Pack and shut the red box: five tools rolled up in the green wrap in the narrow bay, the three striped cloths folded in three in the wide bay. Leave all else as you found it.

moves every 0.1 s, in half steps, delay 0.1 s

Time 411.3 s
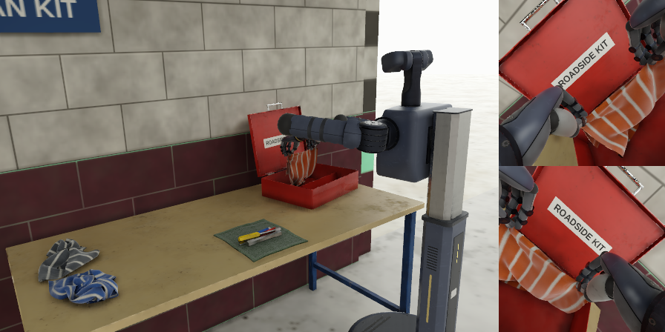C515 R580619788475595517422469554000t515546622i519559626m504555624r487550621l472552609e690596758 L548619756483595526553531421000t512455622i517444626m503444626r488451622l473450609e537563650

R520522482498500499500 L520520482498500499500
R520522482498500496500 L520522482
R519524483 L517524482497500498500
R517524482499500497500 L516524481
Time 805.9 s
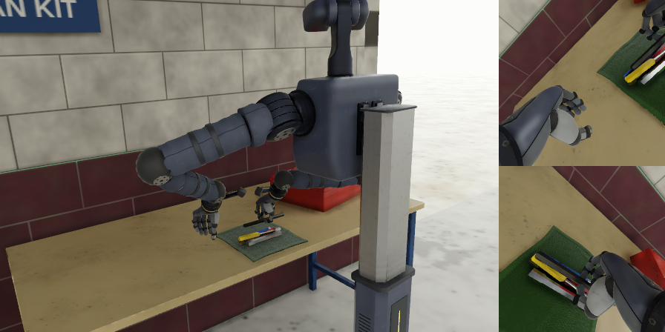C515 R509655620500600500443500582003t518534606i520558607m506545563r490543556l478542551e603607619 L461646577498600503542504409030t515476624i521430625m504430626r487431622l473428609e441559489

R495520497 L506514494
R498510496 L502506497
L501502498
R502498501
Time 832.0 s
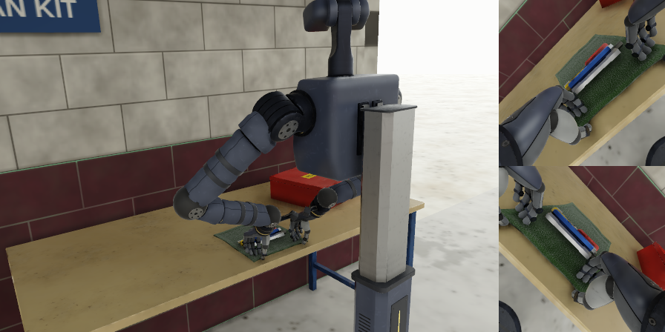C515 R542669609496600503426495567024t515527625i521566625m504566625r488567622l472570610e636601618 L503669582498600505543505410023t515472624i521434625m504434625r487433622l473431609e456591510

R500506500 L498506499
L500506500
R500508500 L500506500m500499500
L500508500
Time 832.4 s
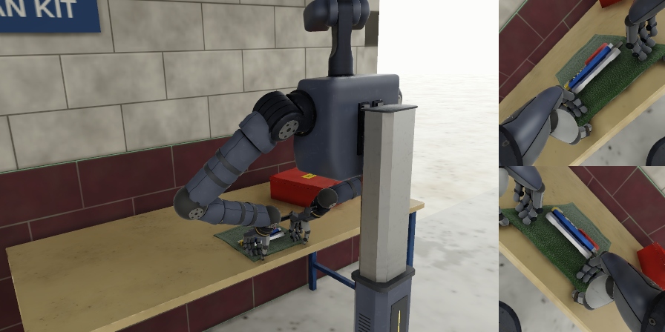C515 R542669609496600503426495567024t515527625i521567625m504567625r488567622l472570610e636601618 L503669582498600505543505410023t515472624i521434625m504434625r487433622l473431609e457591509

Rt501500500m499500501
Lt501501501
Rt501502500i500498500m500498500r500498500l500497500 Lt501499501i500501501m500502501r500503500l500502500
Rt501505499m500499500r500494500l500494500 L498508499t501496500i500502500m500501500r500506500l500506500
Rt501510498i500496499m500498499 Lt502488497i500507498m500503499r500506500l500506500
R501510503t502514497i500494499m500497499l500496500 Lt501499500i500501500m500501500r500499500l500499500
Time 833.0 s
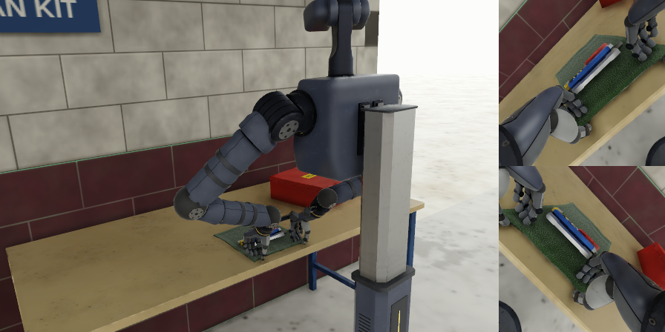C515 R542669609496600503426495567023t514528624i521566625m504565625r488564622l472566610e636601618 L503669582498600505543505410022t514472624i521435626m504435625r487436622l472434609e457591510

R502508501500500500500t501513496i499493498m500497499 Lt500501501i500501501m500502501r500499500l500499500
Rt502516494i499490497m500495499r500499500l500498500 Lt500498500i500501500m500500501r500503500l500503500
R504508498t501510496r500498500 L499510497t501489496i500506498m500502499r500505500l500505500
R503508499t500503499i500495499r500498500l500498500 L499510497t501487496i500507498m500503499r500505500l500505500
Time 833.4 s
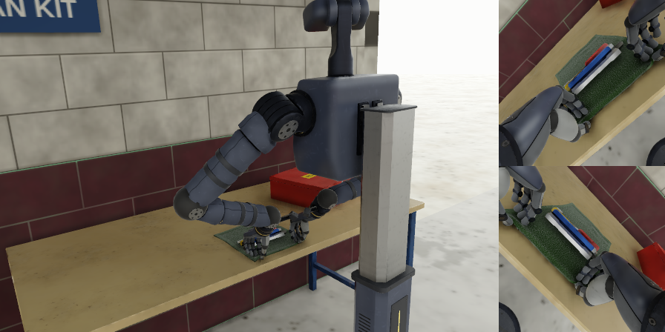C515 R541669609496600504426494567001t516545620i521560624m504561624r488561622l472562610e636602618 L503669582498600505543506410014t515466624i521438625m504437625r487438622l472436609e457591509

Rt500503499i500494498r500498500 Lt501490497
Rt500504499i500493498m500498500l500498500 Lt501491497i499507498m500503500
Rt501507498i500492498m500497500r500499500 L500510496t501488495i499509497m500504499l500501500
Rt501512495i500490497m500496499r500499500 Lt501487494i499511496m500504499r500502499l500501500
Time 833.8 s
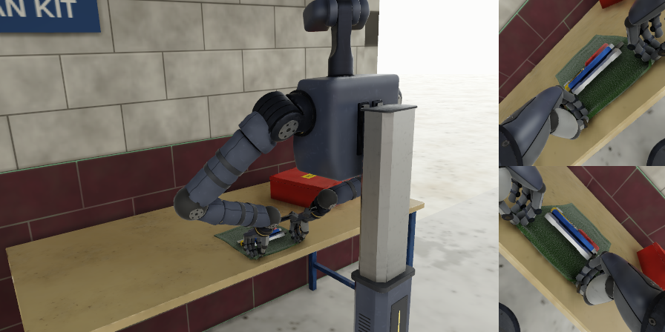C515 R541669609495600504426494567000t516546620i521559624m504559623r488558621l472560610e636602617 L503669583498600506543506410000t516456621i521441624m504441624r487442622l472441609e457591510

R503510499t502514493i499488496m501495499r500498500l500499500 Lt502485493i500512496m500504499l500501500
R503510499t502515492i499486495m501494498l500498500 Lt502483492i500514495m500504499l500501500
Rt502514493r500498500 Lt502482491m500505498r500501500l500501500
R505508499 Lt502481491i499515495r500502500l500502500
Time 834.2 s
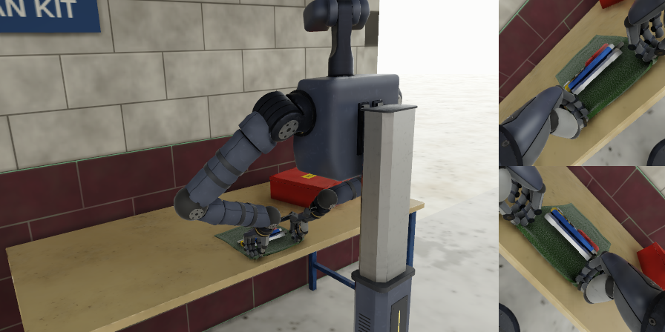C515 R541669609495600504426494567000t517551618i521557624m504557623r488556621l472558610e636602617 L503669583498600506543506410000t516455621i522442624m504443623r487444621l472442609e457591510

Rl501499500
Rt502512494i499486495m500494498r500499500 Lm501505499
Rl500499500 Lt502481490i498516494r500501500l500501500
Rr500499500 Lm501506498r500501500l500502500
Rt502513493m500494498r500499500l500499500 L500510496t502481491m500506498r500502500
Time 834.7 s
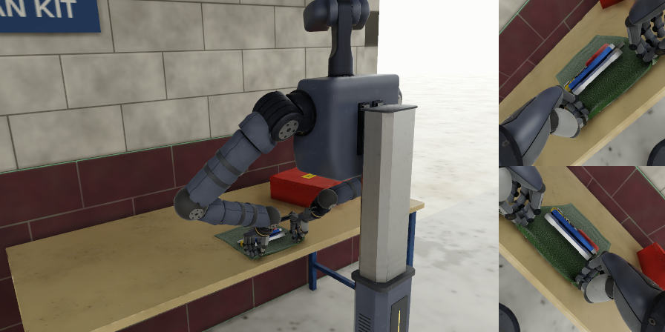C515 R541669609495600504426494567000t516551618i521557625m504557624r488555621l473557610e636602617 L503669583498600506543506410000t517453620i522442625m504444624r487446621l472444609e457591509

Ri499485494 Li499517494
Rr500499500l500499500
Li499517493m500506498r500501500l500501500
Rt502514493 Lt501484492i499517493r500501500l500502500
R504508498m501494498 L500510496i499518493
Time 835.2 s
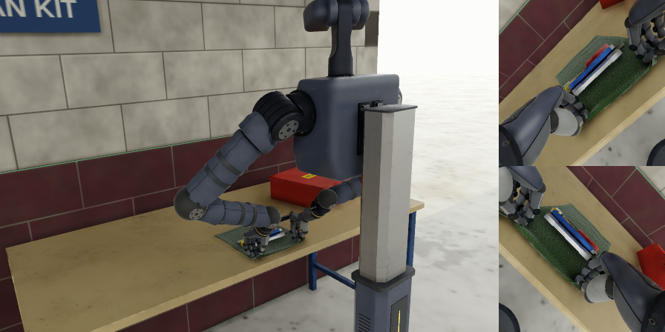C515 R541669609495600504426494567000t516551618i521557625m504556624r488553621l472555610e636602617 L503669583498600506543506410000t517449620i521443625m504445624r487448621l472446609e457591509

R503504499 L500504496t502483491m501506497r500501500
R502496501l500499500 L500498496r500501500
R501488503499500497500r500499500 L499490497496500500500m501507497r500502500l500501500
R498482503499498497500 L497482501496500500500
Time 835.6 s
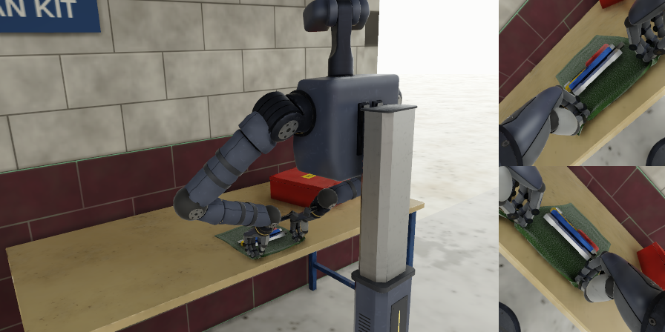C515 R542669609496600503426495567000t516552619i521557625m504556624r488553621l472555610e636601618 L503669582498600505543506410000t518449620i524444626m504446624r487449621l472447609e457591509

R494478506498498496500i498484494m500495498 L497478505497500498500
R493478508498500496500t503513493 L496478507497500498500t501482490
R492480509497502498500t500489506i500498501m500500502r500497500l500496500 L494480510497500498500
R495488509t500491506i501495500m500498502 L495488509
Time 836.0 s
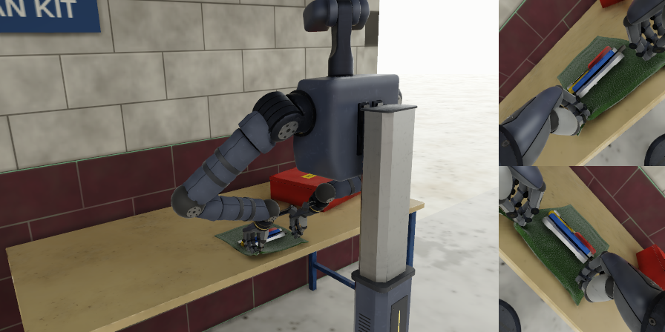C515 R541664610498600502425497566000t515552619i520557625m504553624r488552621l472554610e635601620 L503664583499600502543502410000t517449620i524445626m505447624r487451621l472448609e455589510

R498496503i501493500m500497501r500499500l501500500
Rt501502499i500492497m500497498r500501500
R500500500t502514494i499489495m500495497
R500500500t501506498i499494498m500498499
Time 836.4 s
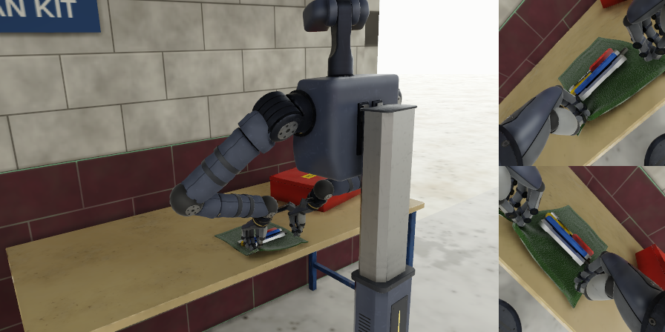C515 R540663611499600501426498567000t515544624i521553626m504551625r488550622l473553610e635600620 L502663584499600501543501410000t517449620i524445626m505447624r487451621l472448609e454589510

Rt500502500i500496499 L500500500
R501502498t500498500i500499499m500502500r500503500l499502500
R500502496t500489501i500511501m500511501r499511501l498510500
R501504491t500482500i501515500m500515501r500515500l498516500
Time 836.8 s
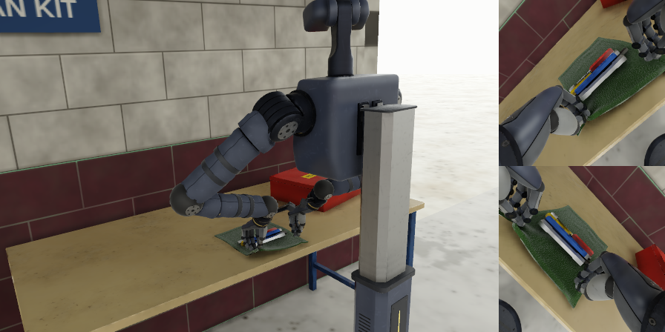C515 R540663611499600501426498567000t515544624i521554626m504551625r488552622l472554610e635600620 L502663584499600501543501410000t517449620i524445626m505447624r487451621l472448609e454589510

R502506489502500501500t500481500i500513499m500516500r500516500l501513500
R502508489t500488500i499508499l501509500
R501508491l501506499
R500508493i500502500
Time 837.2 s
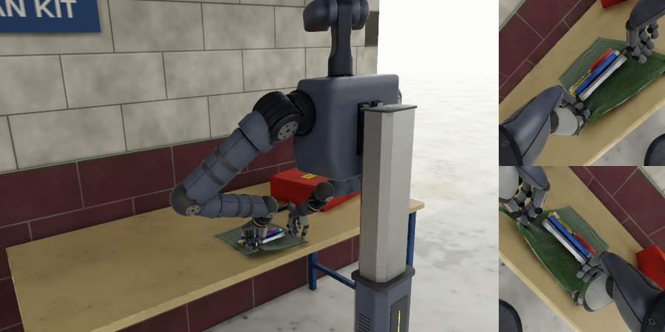C515 R540664609498600502426497567029t515525624i521569625m504569625r487570622l472570610e635601619 L502663584499600501543501410000t517449620i524445626m505447624r487451621l472448609e454589510

R499510497
R500512500
R500512500
R500510500
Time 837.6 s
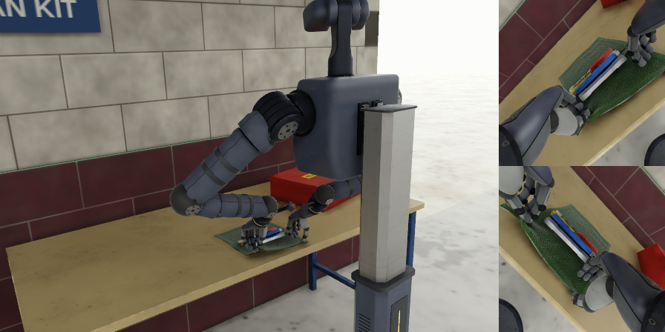C515 R540666608498600502426498567033t515523624i521571625m504570625r487571622l472574609e635602618 L502663584499600501543501410000t517449620i524445626m505447624r487451621l472448609e454589510

R500508500
R500508500
hold
R500502500
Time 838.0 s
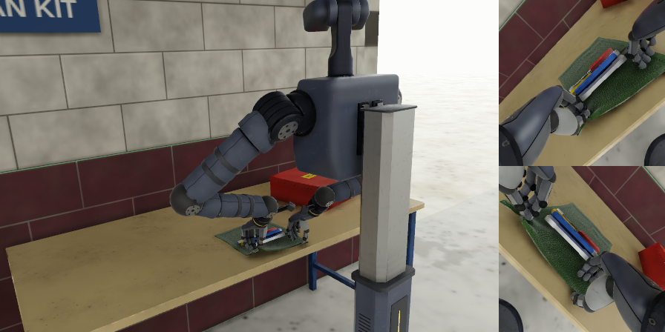C515 R540668608498600502426497567033t515523624i521571625m504570625r487571622l472574609e635602617 L502663584499600501543501410000t517449620i524445626m505447624r487451621l472448609e454589510

hold
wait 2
R501504498
R500506500
R500506500
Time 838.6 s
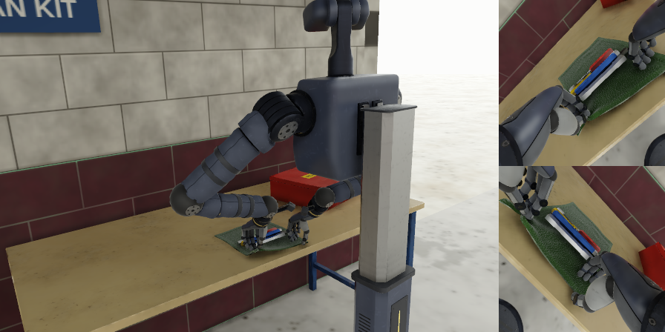C515 R540669608498600502426497567033t515523624i521571625m504570625r487571622l472574609e635602617 L502663584499600501543501410000t517449620i524445626m505447624r487451621l472448609e454589510

R500506500
R501508498500500500500
Rm500501500
R502508501t501500500
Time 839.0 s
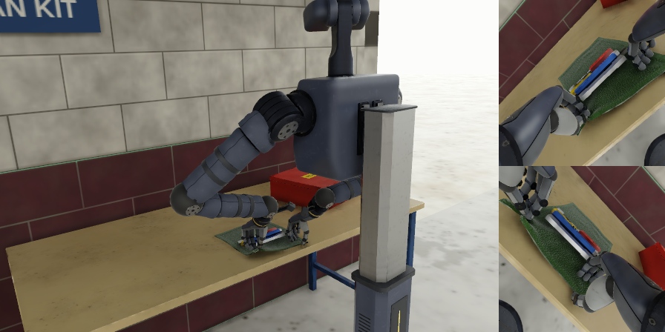C515 R540669608497600502426497567032t514523624i521570625m504570625r487571622l472574609e634603617 L502663584499600501543502410000t517449620i524445626m505447624r487451621l472448609e454589510

Rt501501501i500500501m500500501r500498500l501498500
Rt501504500i500499500r500495500l501494500
R501510503t502512498i500495499m500498500r500495500
R499510502t502521494i500490497m500495498r500495500l500495500
R499508502t502522493i499488497m500494498
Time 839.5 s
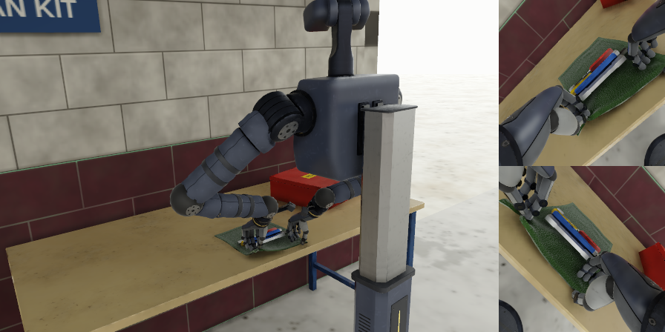C515 R540669609497600502426497567023t515530623i521568625m504568625r487566622l473568609e634602617 L502663584499600501543502410000t517449620i524445626m505447624r487451621l472448609e454589510

R501506503t502519493i499488497m500494499r500498500l500498500
R502506501i500491498m500495500r500498500l500498500
R502508501t501511496i500490498m500495500r500498500l500497500
R501508503t501511495i500489497m500495499r500497500l500497500
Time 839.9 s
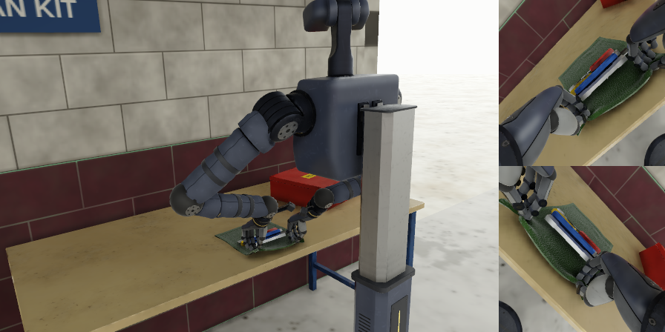C515 R539669609497600502426496567002t516545619i521561623m504562623r487563622l473565609e634603617 L502663584499600501543502410000t517449620i524445626m505447624r487451621l472448609e454589510

Rt501512495m500495499r500497500l500496500
R499510502t502513495i500489497r500497500
R499510502t502515494i499488496m501495499l500498500
R501510503t502516493i499487496m501495499r500498500l500498500
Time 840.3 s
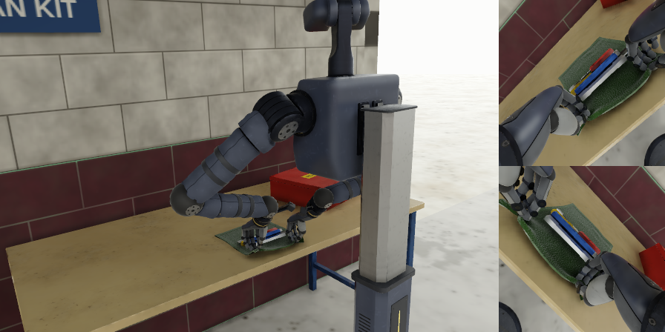C515 R539669609497600502426496567000t517545620i521560624m504560623r487559622l472561609e634603617 L502663584499600501543502410000t517449620i524445626m505447624r487451621l472448609e454589510

R500510504t502517492i499486495m500494498r500498500l500498500
R500510504m500494498
R500510504m500494498r500499500l500499500
R500510504i500485495r500499500
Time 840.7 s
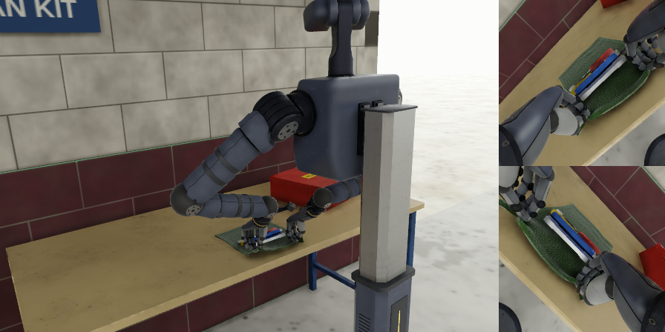C515 R538669610497600502426496567000t516545620i521560624m504559624r487557622l472559609e633603617 L502663584499600501543502410000t517449620i524445626m505447624r487451621l472448609e454589510

R500510504t502518492l500499500
Rr500499500
Rt502519491i499485494m500493497r500499500l500499500
Rr500499500l500499500
Rm501493498r500499500
R502508501
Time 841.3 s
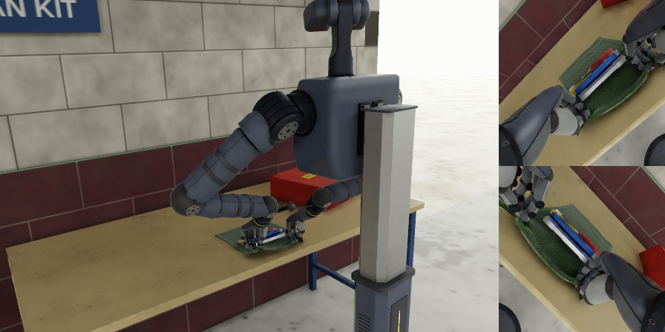C515 R538669610497600502426496567000t517545621i522559625m504558624r487555622l472557609e633603617 L502663584499600501543502410000t517449620i524445626m505447624r487451621l472448609e454589510

hold
Ri498484494l500499500
Rt501520491
R502506501
R502502504i500483494m500493497r500499500 L499500502
R501498505t502520490l500499500 L500500504
R501494505499500497500m500492497r500498500 L500498504
